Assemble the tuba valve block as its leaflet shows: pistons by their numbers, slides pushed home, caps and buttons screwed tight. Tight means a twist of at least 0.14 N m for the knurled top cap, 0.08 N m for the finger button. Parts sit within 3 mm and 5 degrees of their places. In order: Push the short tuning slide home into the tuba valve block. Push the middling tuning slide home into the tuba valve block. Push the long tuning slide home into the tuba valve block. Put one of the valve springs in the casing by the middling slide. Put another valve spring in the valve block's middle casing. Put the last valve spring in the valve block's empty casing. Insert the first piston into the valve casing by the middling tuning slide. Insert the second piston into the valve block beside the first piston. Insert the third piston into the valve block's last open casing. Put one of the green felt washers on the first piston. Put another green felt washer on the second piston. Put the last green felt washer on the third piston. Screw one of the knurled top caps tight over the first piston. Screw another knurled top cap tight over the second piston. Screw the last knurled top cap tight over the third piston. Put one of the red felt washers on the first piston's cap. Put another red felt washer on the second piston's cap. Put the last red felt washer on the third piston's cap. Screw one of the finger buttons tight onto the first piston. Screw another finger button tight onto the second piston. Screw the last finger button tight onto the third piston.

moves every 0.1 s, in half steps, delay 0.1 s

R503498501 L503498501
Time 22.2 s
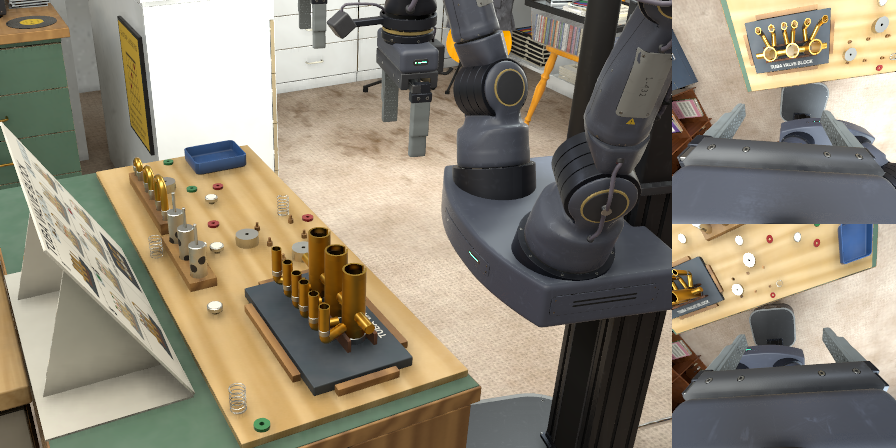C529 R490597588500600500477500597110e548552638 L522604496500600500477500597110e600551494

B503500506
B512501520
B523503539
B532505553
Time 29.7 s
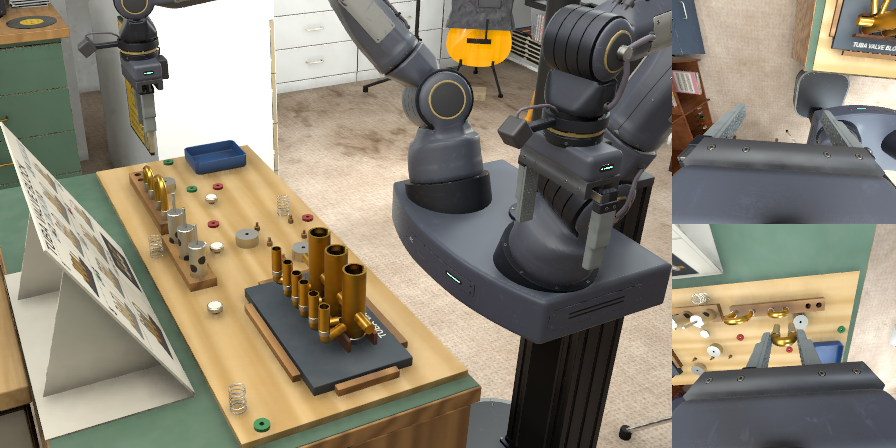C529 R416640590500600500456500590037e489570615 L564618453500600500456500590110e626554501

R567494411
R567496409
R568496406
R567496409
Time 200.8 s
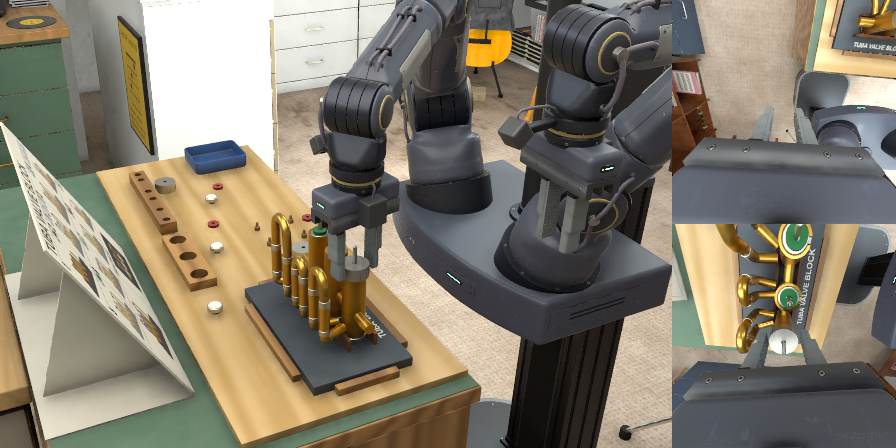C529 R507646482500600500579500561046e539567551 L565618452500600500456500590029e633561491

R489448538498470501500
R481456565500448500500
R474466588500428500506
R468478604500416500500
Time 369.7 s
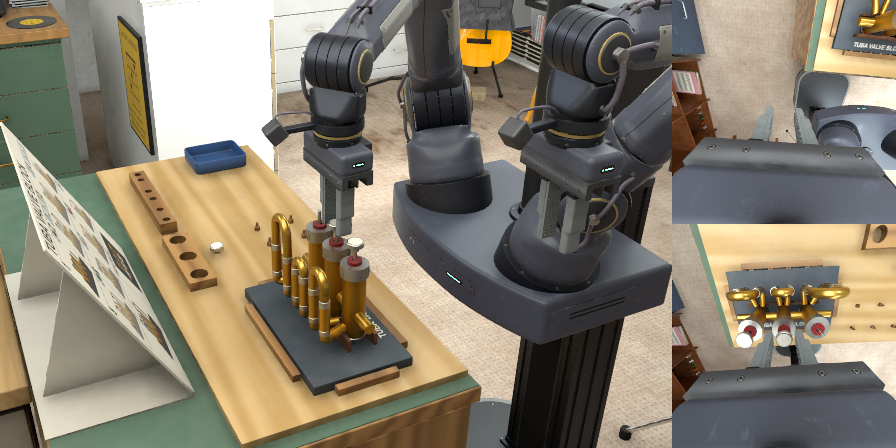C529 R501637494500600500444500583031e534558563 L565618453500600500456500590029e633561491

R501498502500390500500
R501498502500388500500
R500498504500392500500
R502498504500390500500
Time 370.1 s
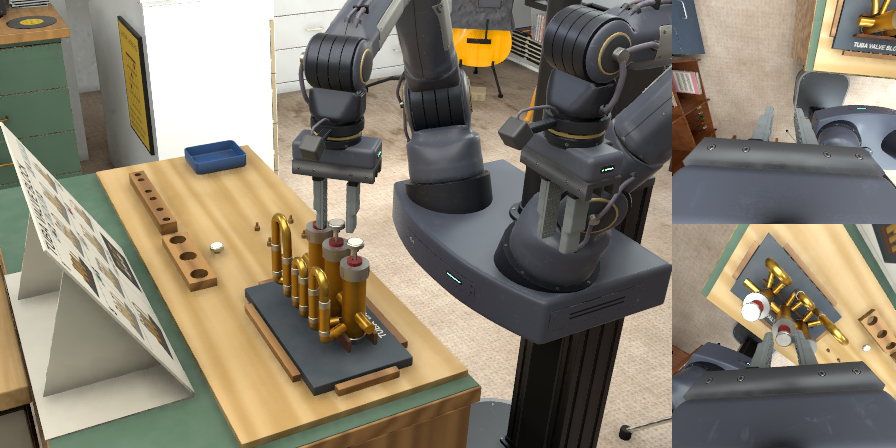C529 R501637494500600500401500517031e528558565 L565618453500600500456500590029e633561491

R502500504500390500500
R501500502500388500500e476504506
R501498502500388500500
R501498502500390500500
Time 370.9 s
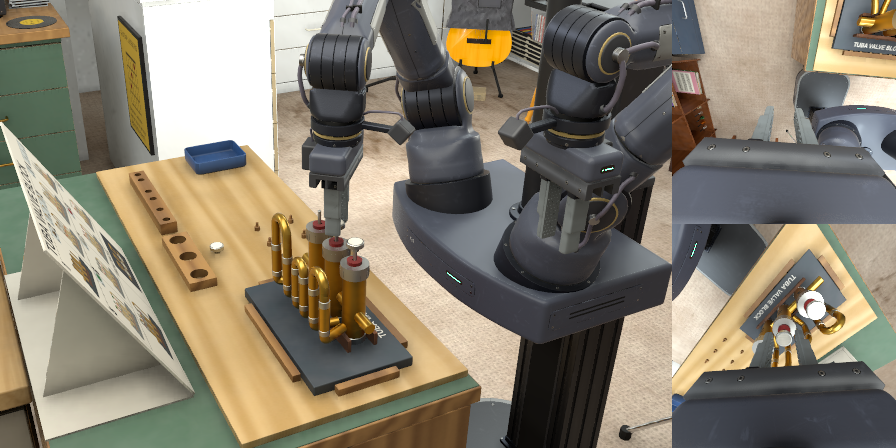C529 R501637494500600500486500401031e516560569 L565618453500600500456500590029e633560491

R501498502500400500500
R501498502498414501500
R502498504497438499500
R502498504499460498486
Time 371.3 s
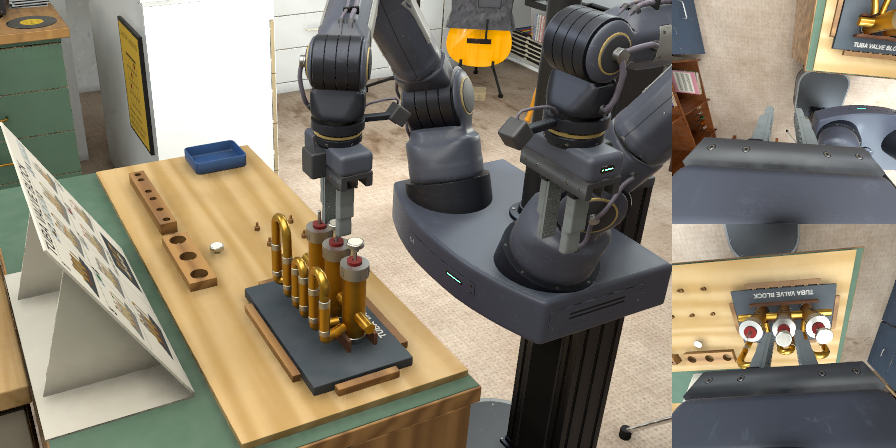C529 R501637494500600500551500414031e510562570 L565618453500600500456500590029e633560491

R501498502500482500500
hold
R502498504500500500500
hold
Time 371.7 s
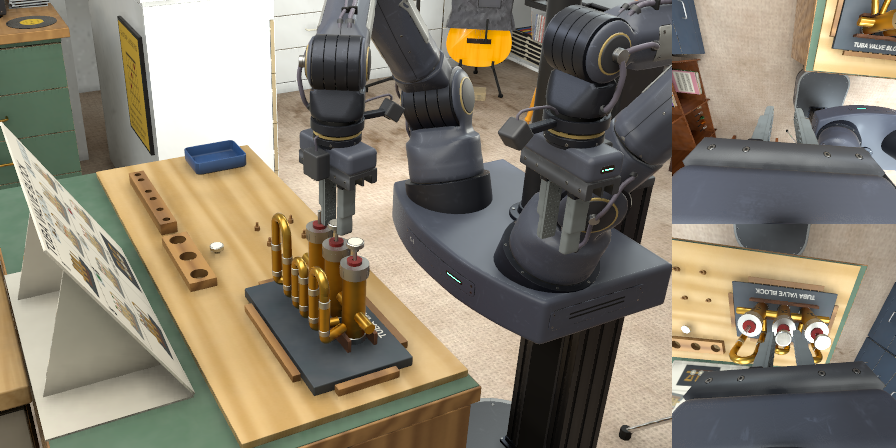C529 R501637494500600500561500421023e509563571 L565618452500600500456500590029e633560491

hold
R502498504500502500500
R502498504500532500500e515496495
R502500504500568500500
R502500504500598500500
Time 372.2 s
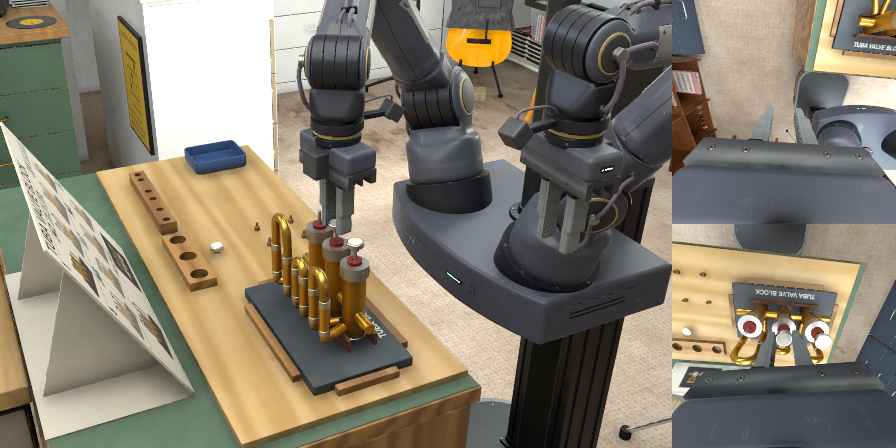C529 R501637494500600500555500416023e510563571 L565618453500600500456500590029e633561491

R502500504500608500500
R502500504500612500500
R502498504502616499500
R501498502502614499500
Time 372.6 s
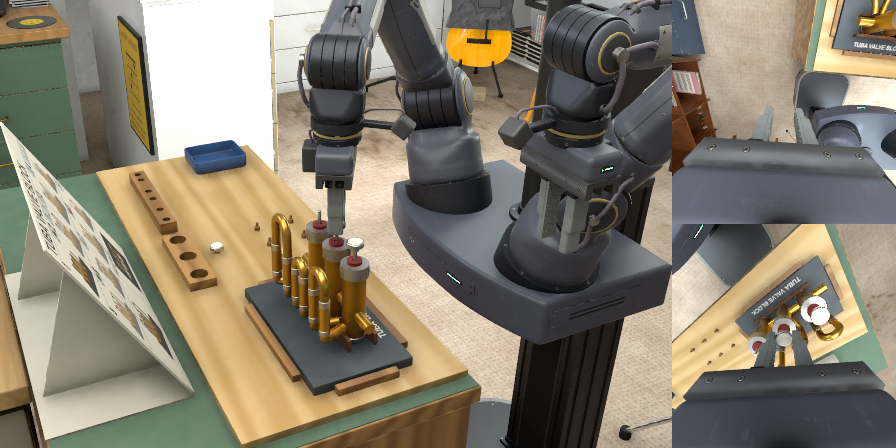C529 R501637494500600499482499402023e516561570 L565618453500600500456500590029e633561491

R501498502500618500500
R502498504500616500500
R502498504500616500500e536494488
R501498502500614500500
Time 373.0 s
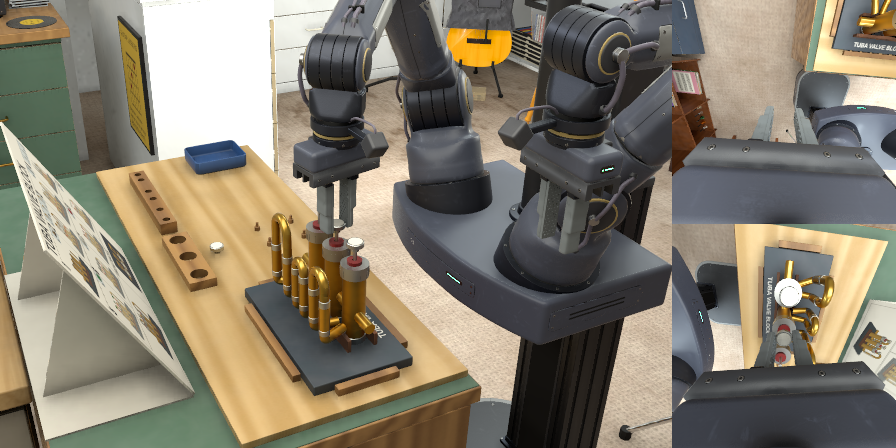C529 R501637494500600500415500448023e521559568 L565618452500600500456500590029e633561491

R501498502500618500500
R502498504500616500500
R502498504500616500500
R501498502500614500500
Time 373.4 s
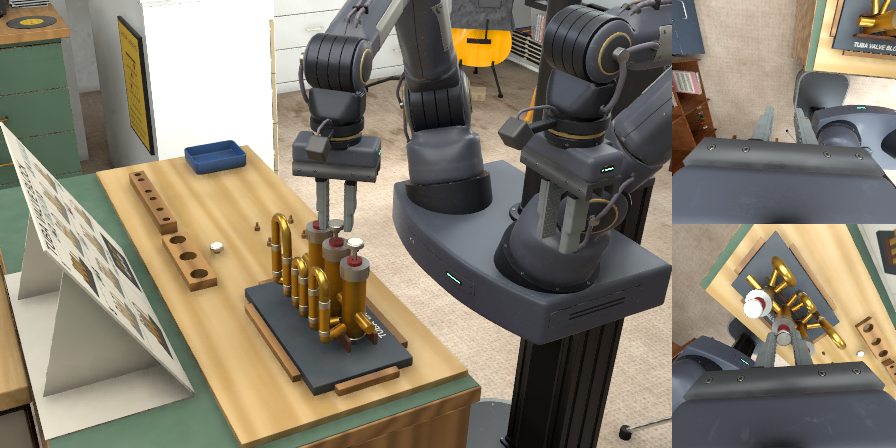C529 R501637494500600500404500529023e528559565 L565618452500600500456500590029e633561491

R501498502500616500500
R501498502498616501500
R501498502498614501500e538502483
R501498502500616500500
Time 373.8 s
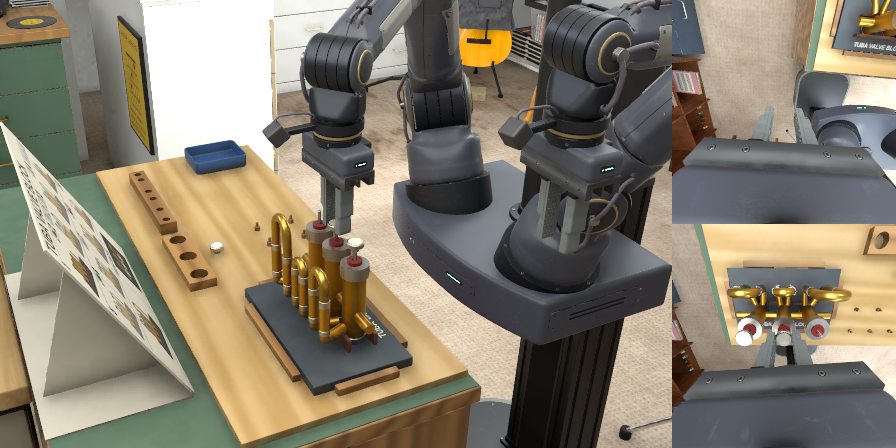C529 R501637494500600500456500590023e534559563 L565618453500600500456500590029e633561491

R501498502500614500500
R499498503500618500500
R500498504498616501500
R500498504499600503500
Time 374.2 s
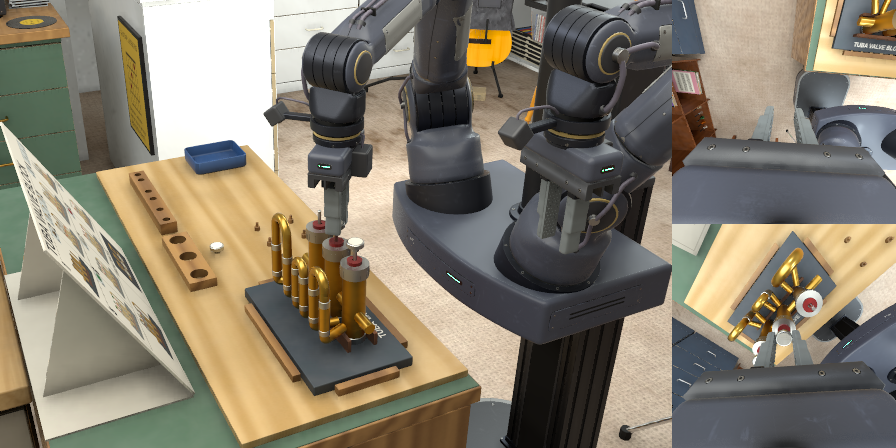C529 R501637494501600500538500593023e541560559 L565618453500600500456500590029e633561491

R502498504501580502500
R501498502500560500500
R502498504500544500500
R500498504500524500500
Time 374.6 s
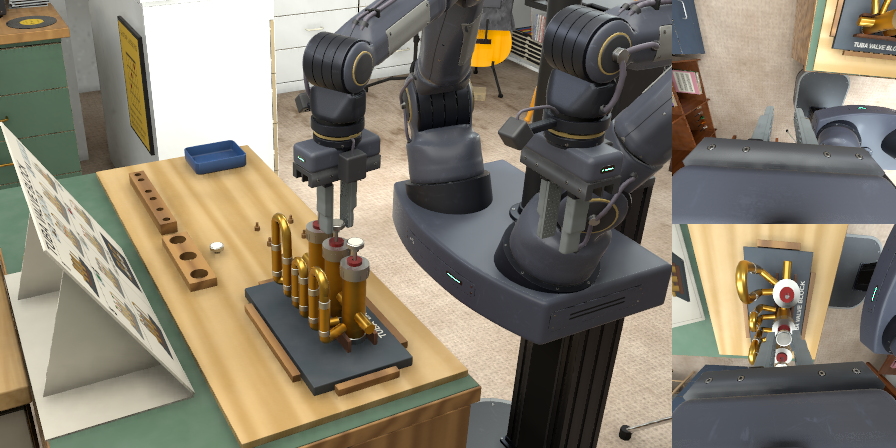C529 R501637494500600500584500554023e546562556 L565618452500600500456500590029e633561491

hold
R502498504500504500500
hold
hold
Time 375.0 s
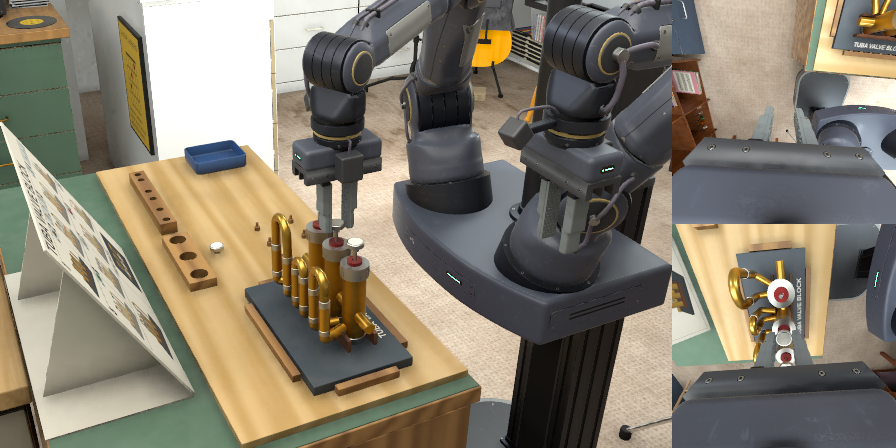C529 R501637494500600500589500545023e547562556 L565618452500600500456500590029e633561491

R502498504500488500500
R502498504500476500500
R500498504500480500500
hold
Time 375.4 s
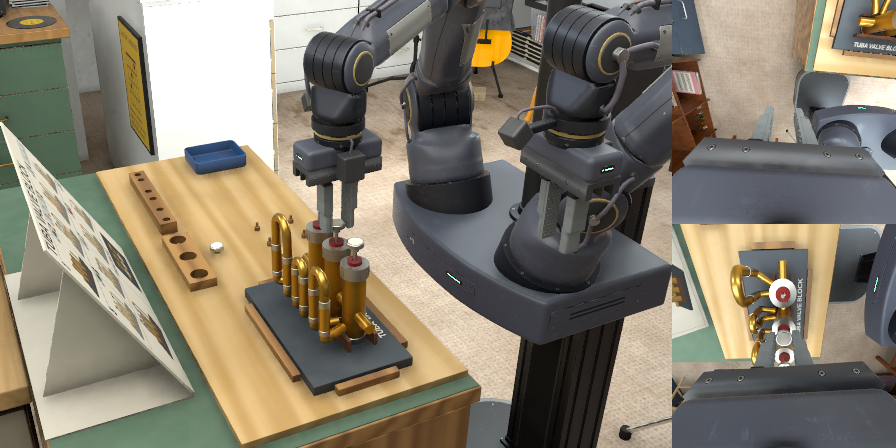C529 R501637494500600500585500552023e546561556 L565618453500600500456500590029e633561491

hold
R499498503500500500510
hold
hold
hold
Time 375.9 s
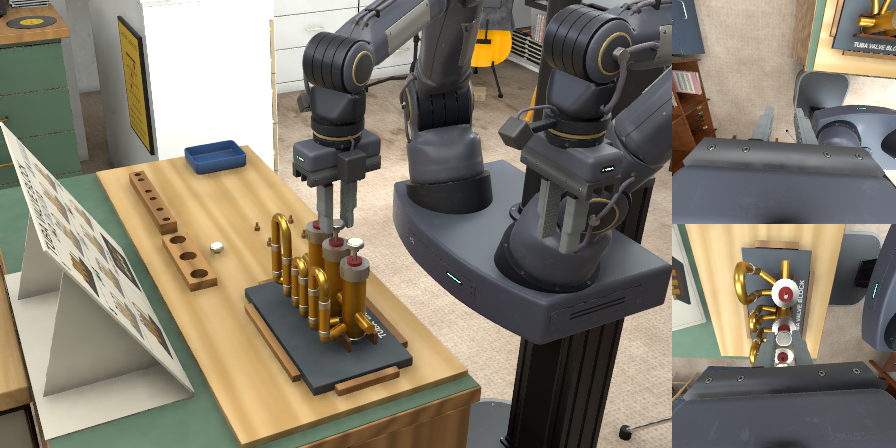C529 R501637494500600500584500555028e546561556 L565618453500600500456500590029e633561491

R502496504
R500480504500498500500
R497462508500494500500e501494508
R487458519500484500500e494490516
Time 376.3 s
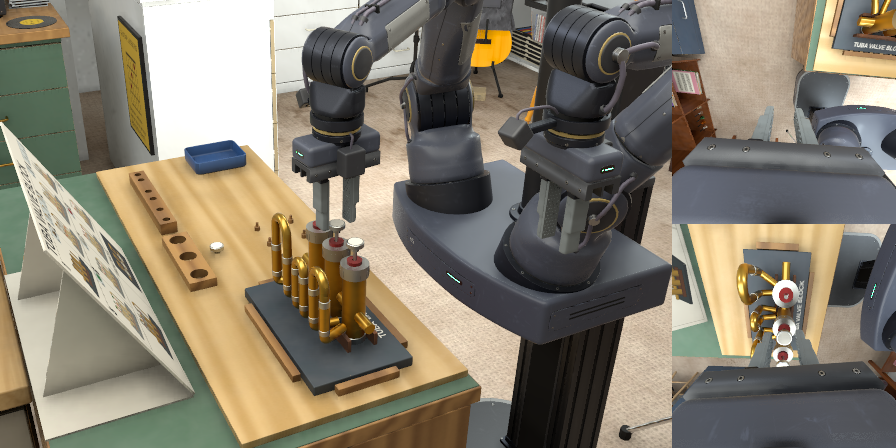C529 R501634494500600500583500556033e546561557 L565618453500600500456500590029e633561491

R473466532500470500500e483486525
R451482553500450500500e468480536
R433498571500434500503
R424508580500424500500
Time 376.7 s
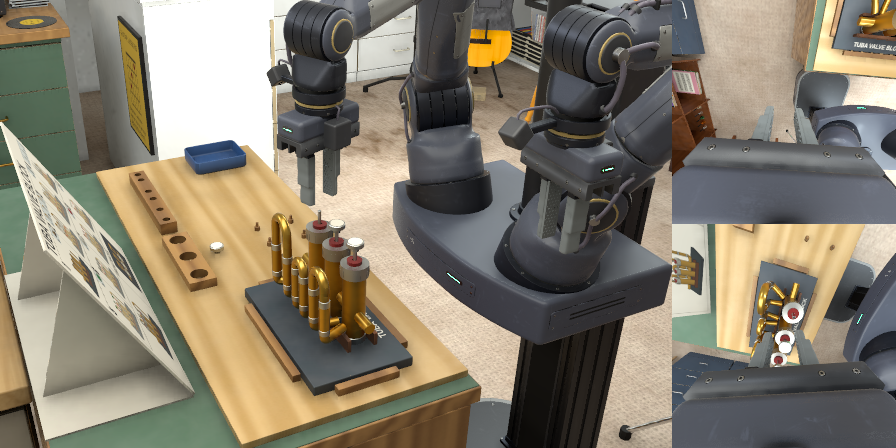C529 R493629502500600500565500576033e542558562 L565618453500600500456500590029e633561491

R423512583500422500500
R428524578500424500500
R432538574500428500500
R438556567500434500500
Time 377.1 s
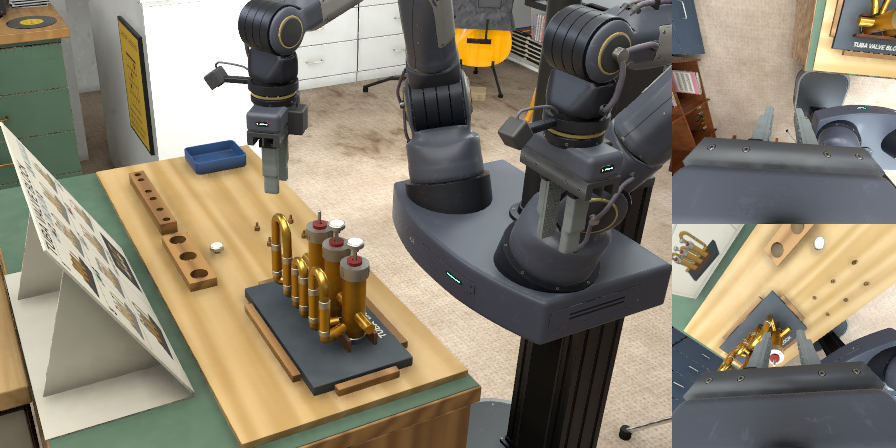C529 R477633519500600500515500599036e531554573 L565618453500600500456500590029e633561491

R443568563501440502500
R444576560501442502500
R446578559500444500500
R446578559500444500500
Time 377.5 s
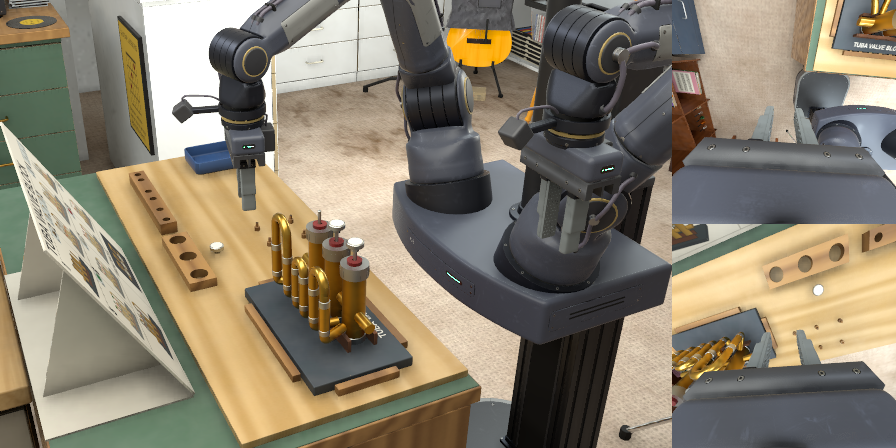C529 R465648531500600500471500596036e520555577 L565618453500600500456500590029e633561491

R447578559500444500500
R452572554498448501500
R457570550498454501500
R469554534501468502500
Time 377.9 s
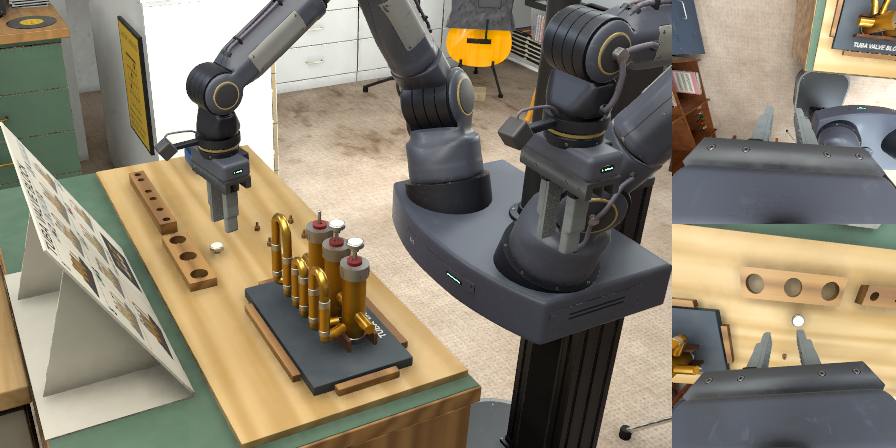C529 R454664543500600500437500578036e507560580 L565618453500600500456500590029e633561491

R483538521501480502500e479516492
R493516508
hold
R501498502
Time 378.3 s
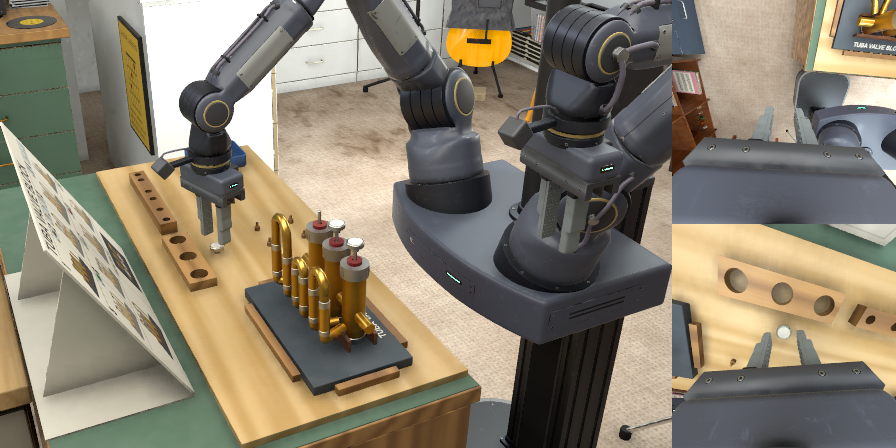C529 R450671546500600500428500569036e502564580 L565618453500600500456500590029e633561491

R502498504500500500500
hold
R501502502
R503514501
R503526501
R501528502
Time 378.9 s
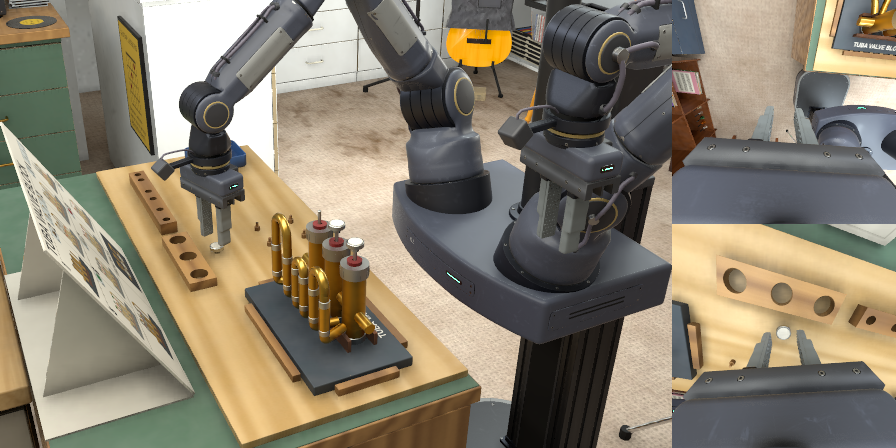C529 R450672546500600500428500569036e501564579 L565618453500600500456500590029e633561491

R501522502
R501512502
hold
hold
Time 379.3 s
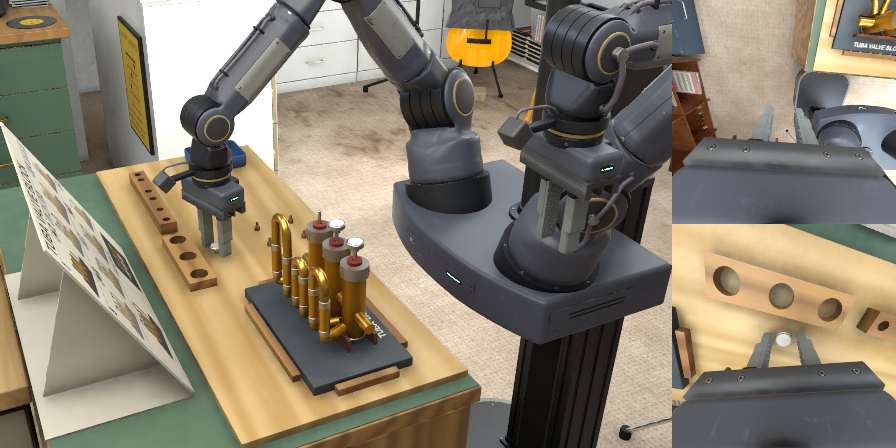C529 R450677546500600500428500569036e499566578 L565618453500600500456500590029e633561491

R501498502500500500481
hold
hold
hold
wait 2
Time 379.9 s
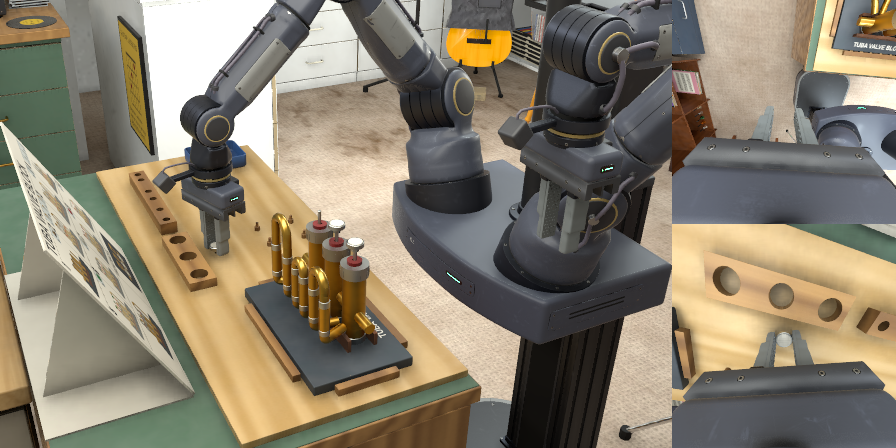C529 R450677546500600500428500569023e499566578 L565618453500600500456500590029e633561491

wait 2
R504482498500494500500
R510462493500484500500
R524444480498458501500
R539434469500432500500
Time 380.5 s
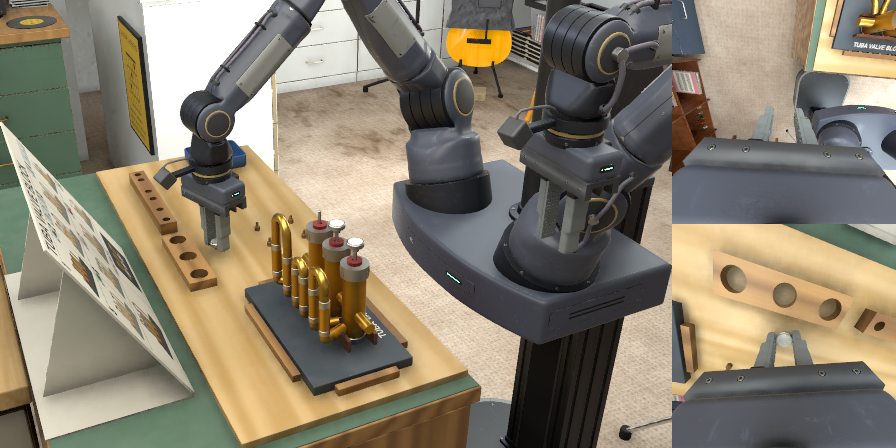C529 R451674546500600500424500565023e501565579 L564618453500600500456500590029e633561491

R548432461500414500500
R553432457500404500500
R555434456500400500500
R552436455500402500500
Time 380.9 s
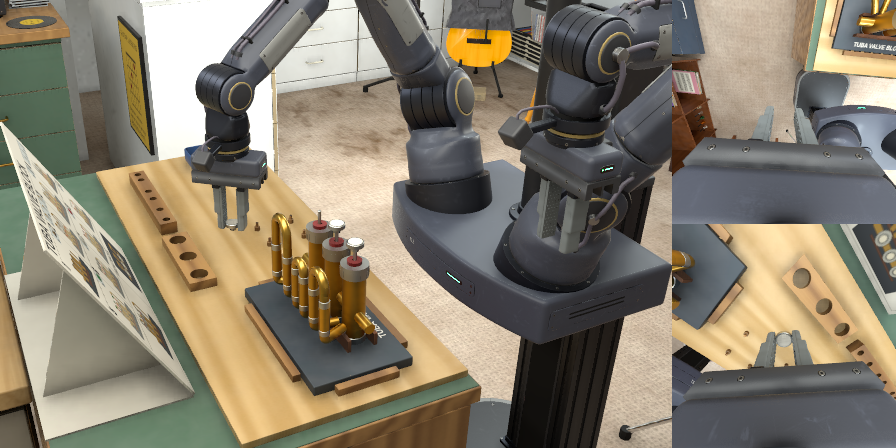C529 R460660538500600500401500512023e506559585 L565618453500600500456500590029e633561491

R554434454500398500500
R553436457500402500500
R555436456500402500500e512494503
R556434453500400500500e512496497
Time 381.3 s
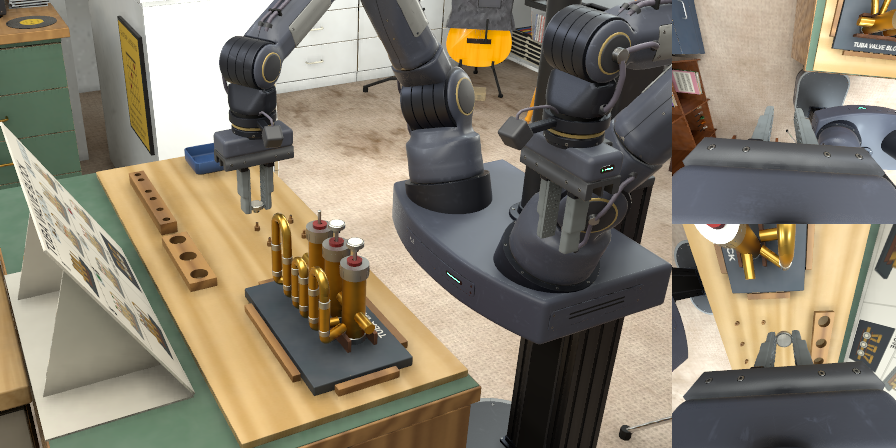C529 R471647528499600500417500444023e509557589 L565618453500600500456500590029e633561491

R556438453500398500500e506498495
R553446457500400500500e500500491
R553462457501402497500e498504486
R553476457500404500500
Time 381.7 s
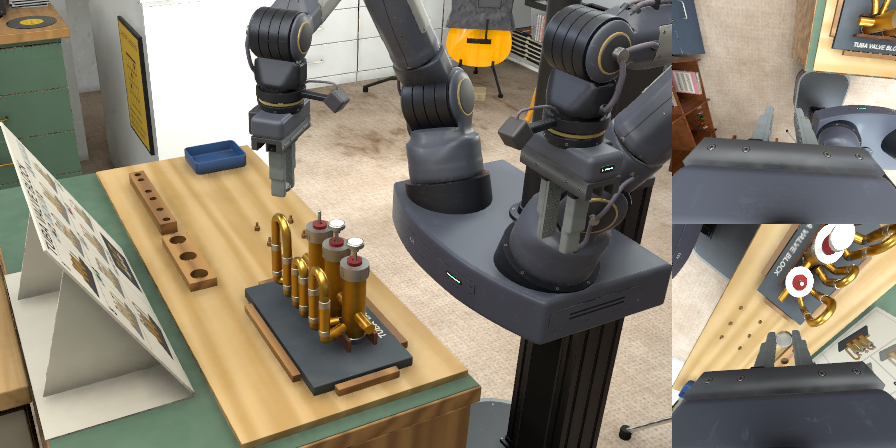C529 R482634518499600500476500403023e511556588 L565618453500600500456500590029e633561491

R552492459500408500500
R544504465500420500500
R529514476499444498500
R518520487499466498500
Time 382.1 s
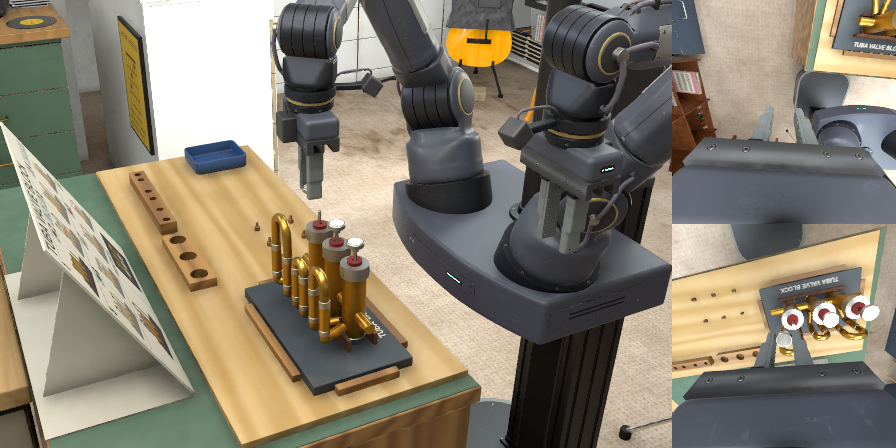C529 R492632509500600501540501408023e510558584 L565618453500600500456500590029e633561491

R510514498
R504504500498496501500
R501498502
hold
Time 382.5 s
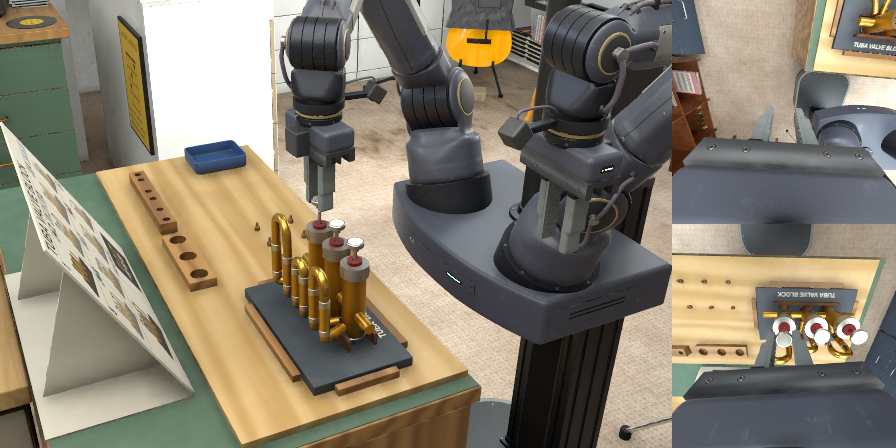C529 R495635507500600500554500416023e509559582 L565618452500600500456500590029e633561491

hold
R502502504
R502504504
R502504504
R501504502
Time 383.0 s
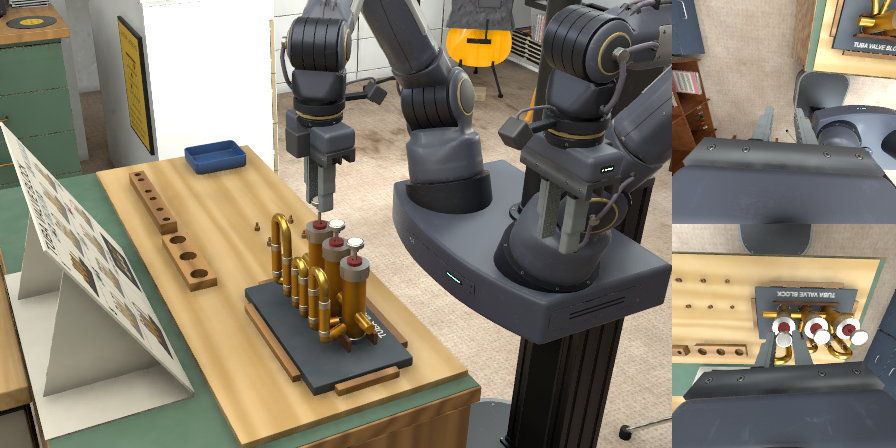C529 R495635507500600500554500416023e509559582 L565618453500600500456500590029e633561491

R501504502
R502504504
R502504504
R501504502
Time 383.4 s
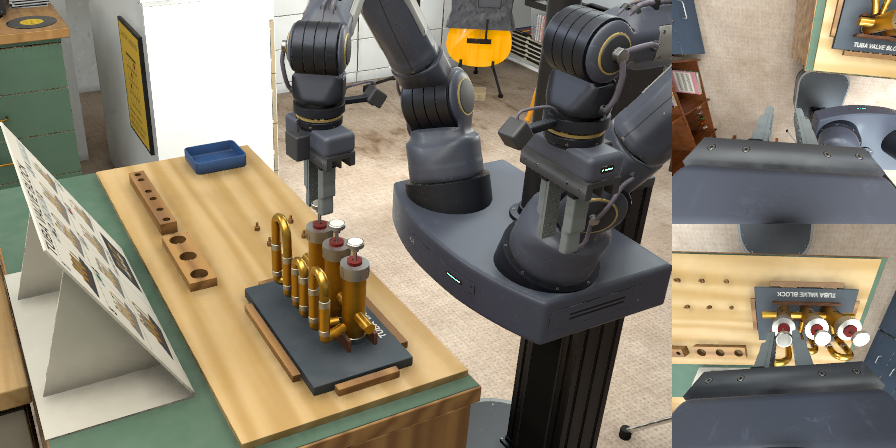C529 R495636507500600500554500416023e508559582 L565618452500600500456500590029e633561491

hold
hold
R502500504500540500500
R502500504500578500500
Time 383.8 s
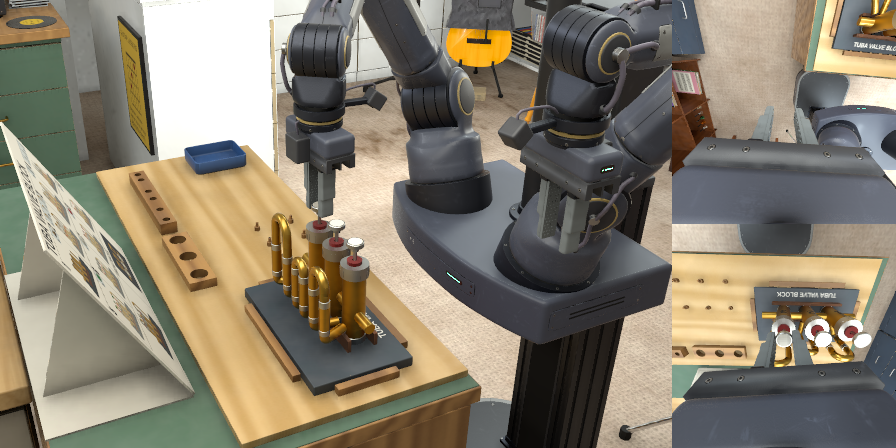C529 R495637507500600500554500416023e508559582 L565618453500600500456500590029e633561491

R502500504500602500500
R502500504500608500500
R502500504500610500500
R502500504500610500500
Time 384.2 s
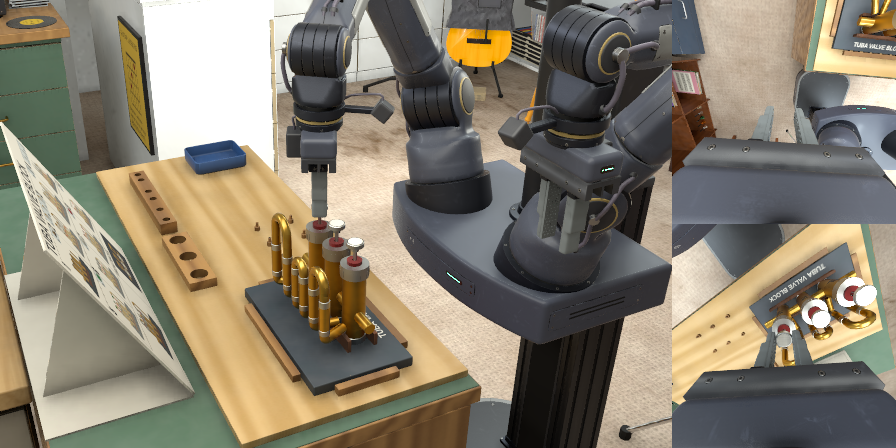C529 R495637507500600500490500400023e512557581 L565618453500600500456500590029e633561491

R501500502502612499500e531492486
R501500502502612499500
R502500504500614500500
R502500504500610500500
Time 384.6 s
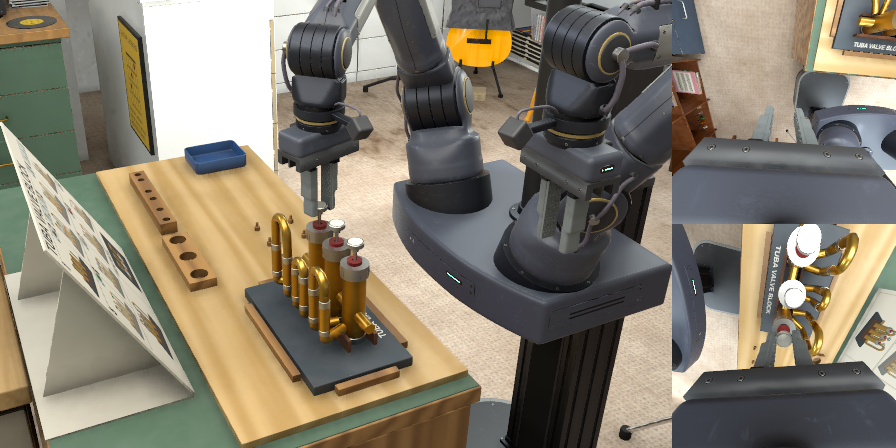C529 R495637507500600500421500439023e518556578 L565618453500600500456500590029e633561491

R502500504500610500500
R501500502499612498500
R501500502499612498500
R501498502500612500500
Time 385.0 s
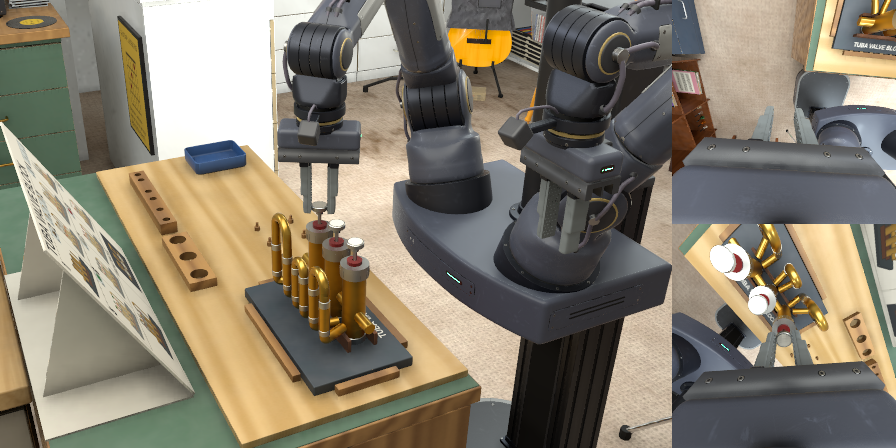C529 R495637507500600500401500515023e524555576 L565618453500600500456500590029e633561491

R501498502500610500500e534498483
R501498502498610501500
R501498502498612501500
R501498502498612501500
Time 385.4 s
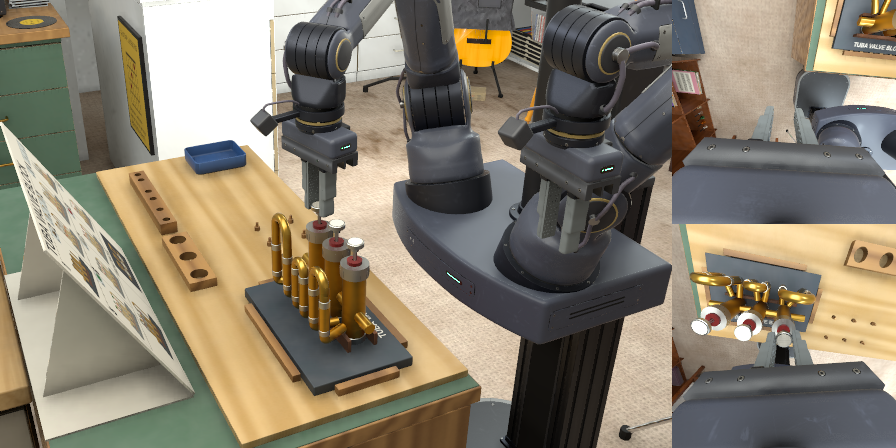C529 R495637507500600500443500582023e530554572 L565618453500600500456500590029e633561491

R501498502500614500500
R501498502500612500500
R501498502498610501500
R502498504498610501500e537506479
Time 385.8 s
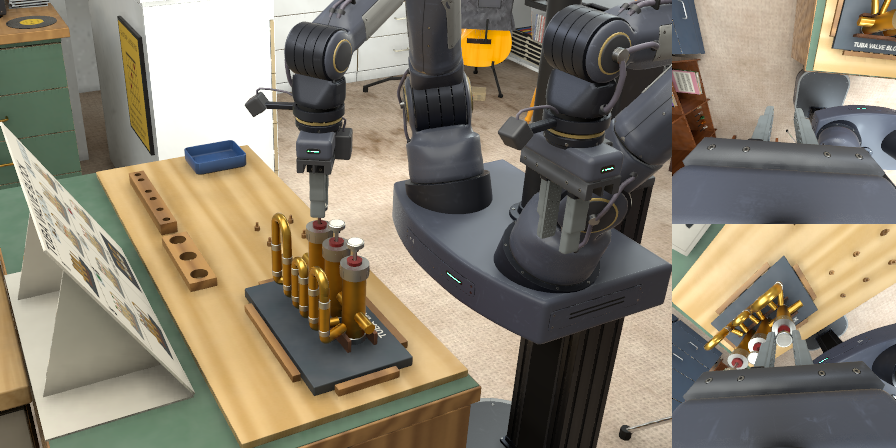C529 R495637507500600501521499598023e536555569 L565618453500600500456500590029e633561491

R502498504498604501500
R501498502498594501500
R501498502500558500500
R501498502500522500500
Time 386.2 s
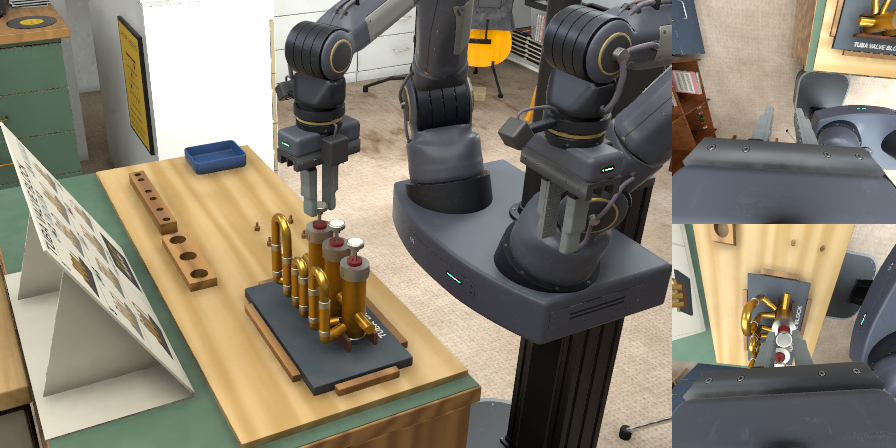C529 R495637507500600500582500557023e543556565 L565618452500600500456500590029e633561491

hold
hold
R501498502500498500510
R501498502500500500508
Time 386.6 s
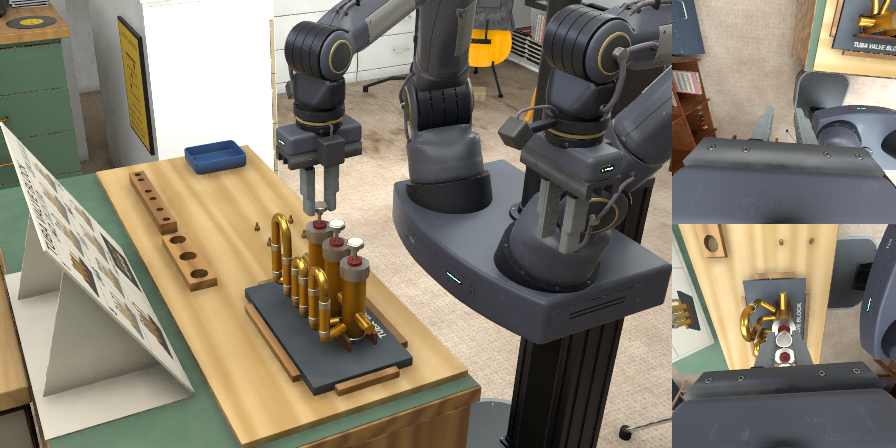C529 R495637507500600500587500549023e544557564 L565618453500600500456500590029e633561491

R501498502498500501500
hold
hold
hold
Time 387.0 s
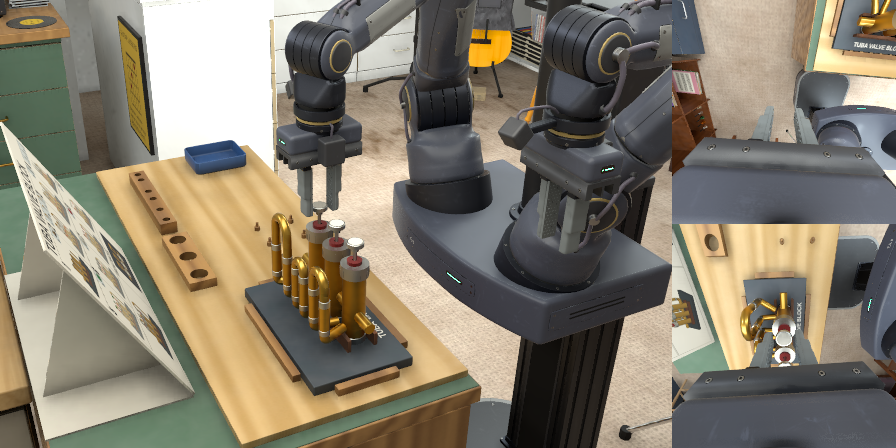C529 R495637506500600500587500549031e544557564 L565618453500600500456500590029e633561491

R500500504500494500500
R500500504500458500500
R502498504500418500500
R502498504500396500500
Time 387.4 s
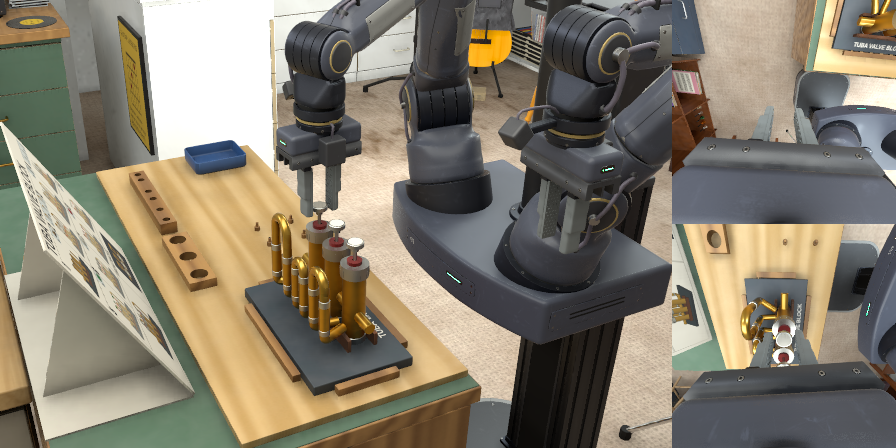C529 R495637507500600500581500559031e543556565 L565618453500600500456500590029e633561491

R501498502500390500500
R499498503500388500500
R501498502500388500500e472498517
R501498502500392500500
